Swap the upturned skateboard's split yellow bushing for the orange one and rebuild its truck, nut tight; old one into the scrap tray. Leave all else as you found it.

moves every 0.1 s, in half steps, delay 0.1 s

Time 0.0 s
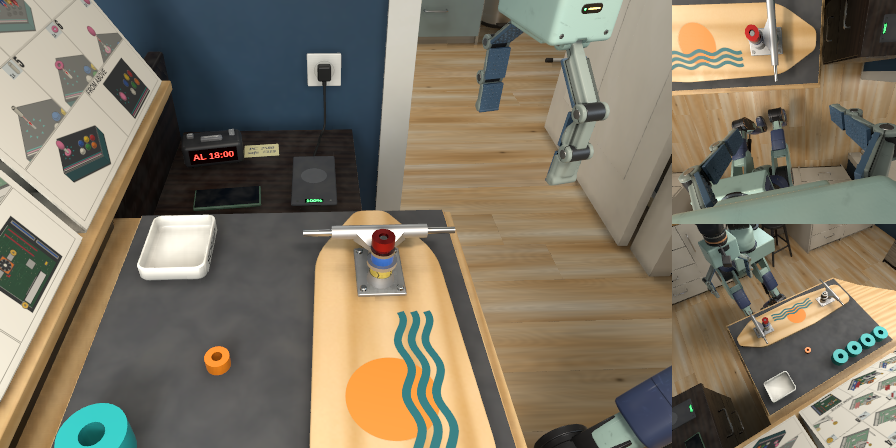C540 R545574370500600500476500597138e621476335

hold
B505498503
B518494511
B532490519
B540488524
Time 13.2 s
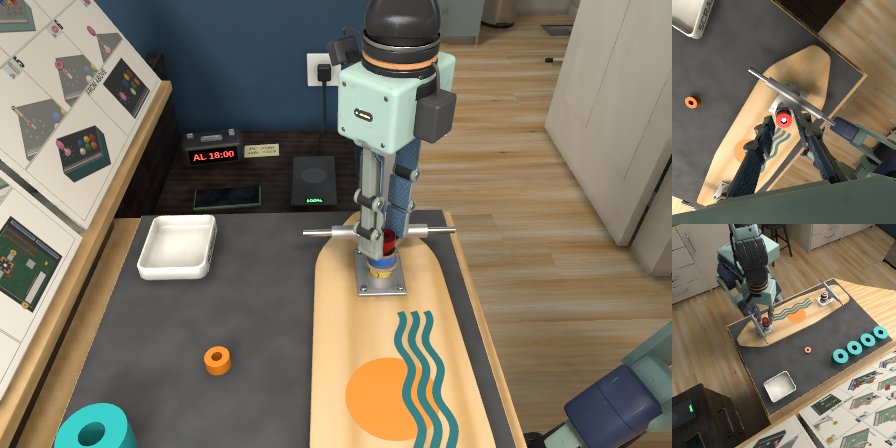C540 R510592356500600500579500562035e587481343

R499500498500602500500
R500500500500602500500
R500500500499602498500
R500500500499602498500
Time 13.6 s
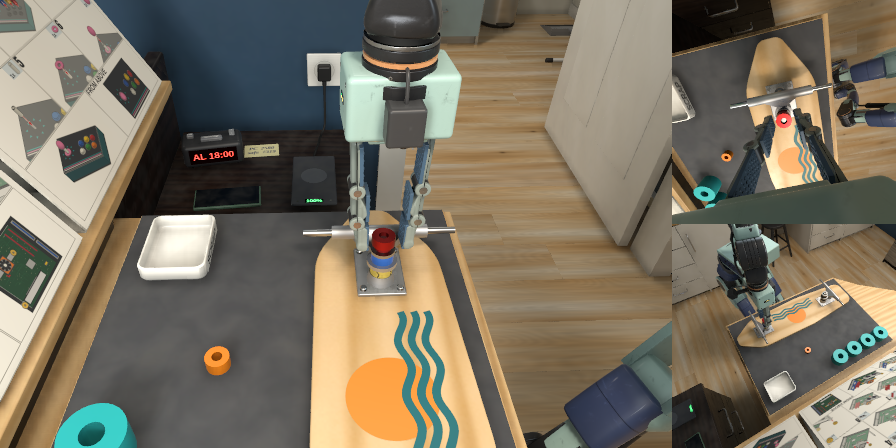C540 R509592356500600500599500489035e586481340

R500500500500604500500e499498494
R500500500500604500500
R501500502500604500500
R500500500500602500500
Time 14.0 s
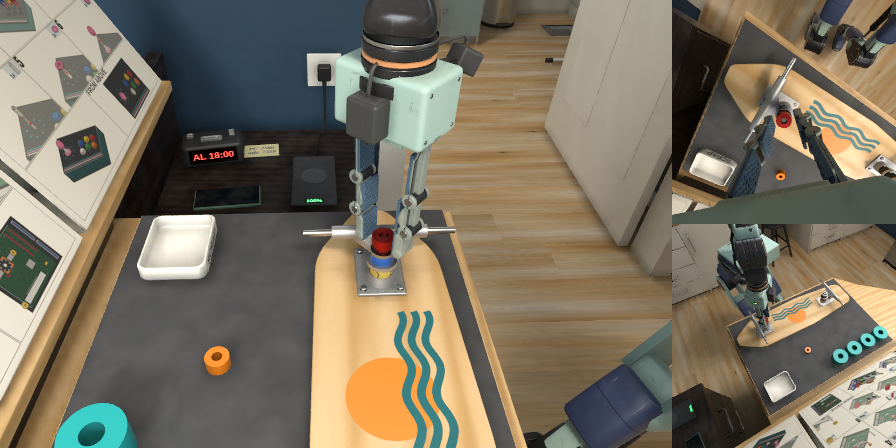C540 R509592356500600500562500422035e585481338

R500500500500604500500
R500500500500596500483
R500500500500558500500
R500500500500522500500
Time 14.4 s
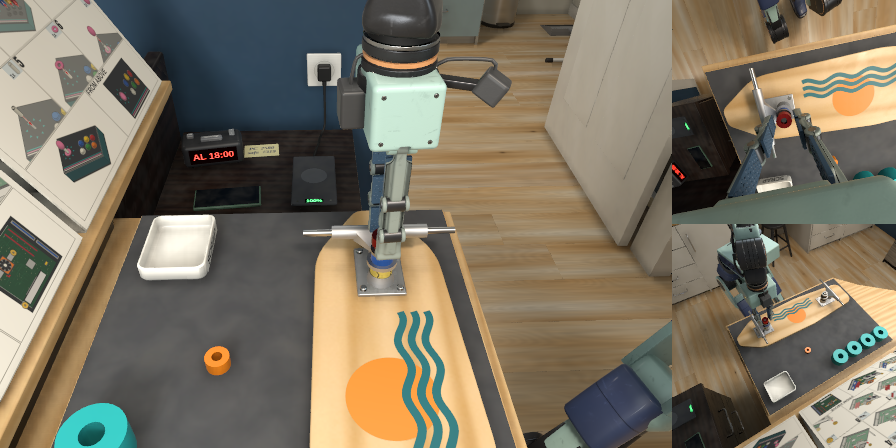C540 R509592356500600500503500400025e585481335

R500500500
hold
hold
R500500500500500500494
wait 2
R500500500500456500500
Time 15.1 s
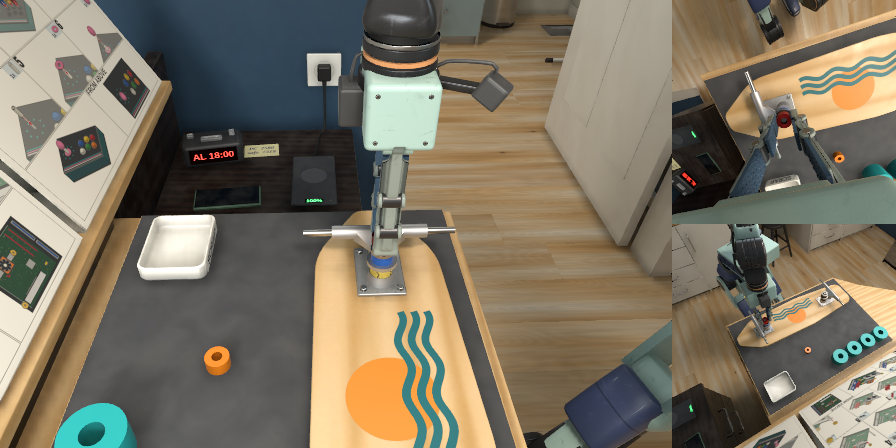C540 R509592356500600500501500400023e585481335

R500500500500412500500
R500500500500398500500
R500500500500396500500e506500518
R500500500500398500500
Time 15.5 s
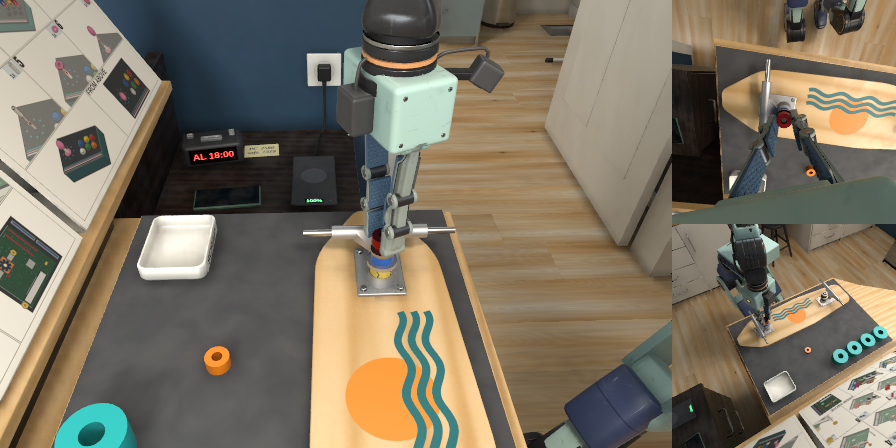C540 R509592356500600500558500419023e585481338

R500500500500394500500
R500500500501396502500
R500500500501398502500
R500500500500396500500
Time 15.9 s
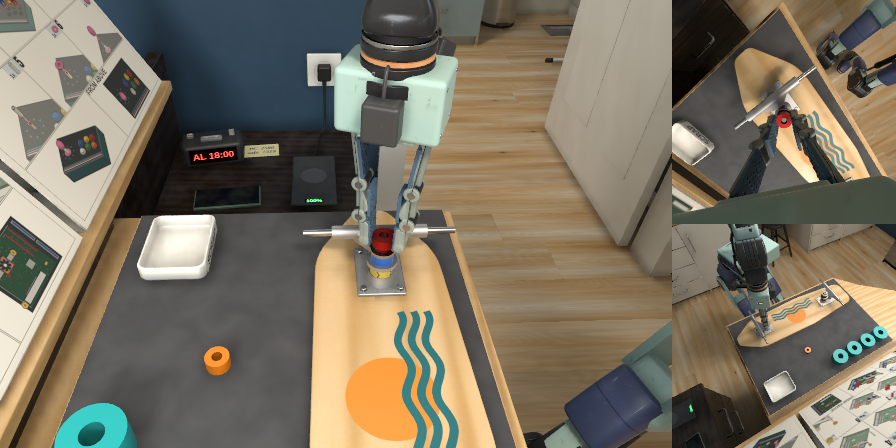C540 R509591356500600500599500484023e586481340

R500500500500396500500
R500500500500396500500
R500500500500396500500
R500500500500396500500e507500519
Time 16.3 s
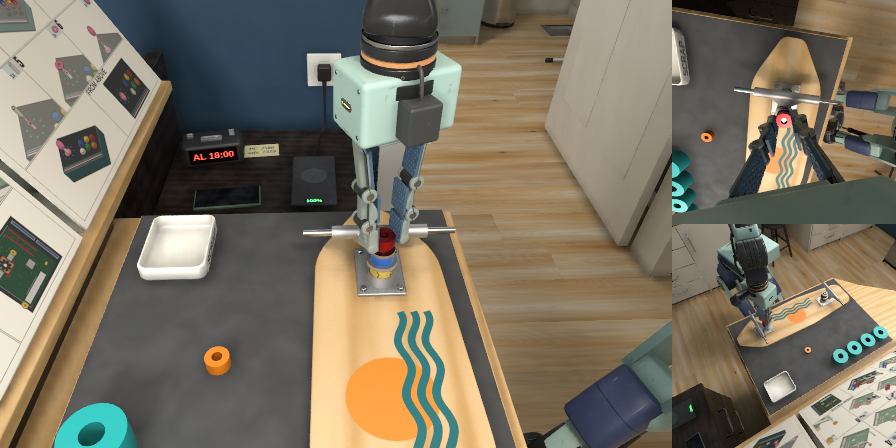C540 R509591356500600500586500551023e586481342

R502500499500398500500
R500500500500398500500
R500500500500396500500
R500500500498396501500
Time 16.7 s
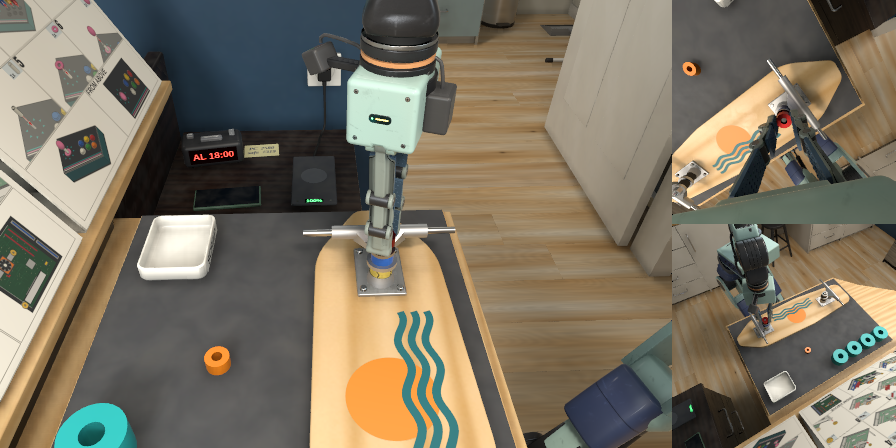C540 R509591356500600500516500599023e587482346

R500500500498394501500
R500500500500396500500
R500500500500396500500
R500500500500398500500e506504522
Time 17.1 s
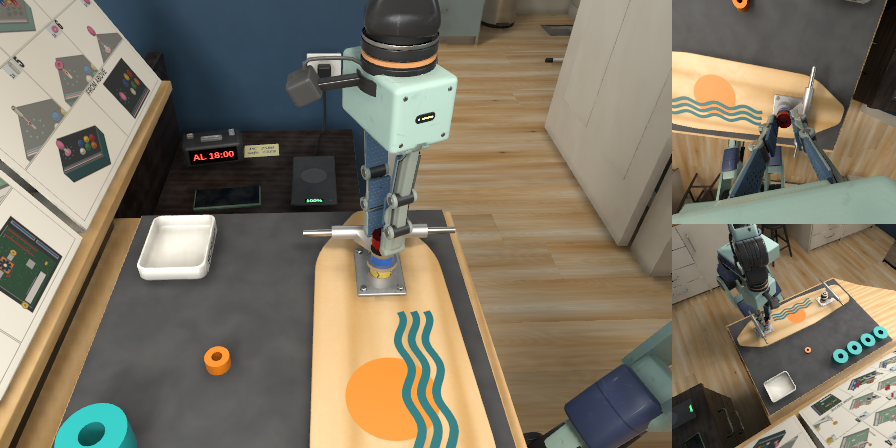C540 R509591356500600500440500580023e588482349

R500500500500396500500
R500500500500396500500
R500500500500396500500
R500500500500396500500
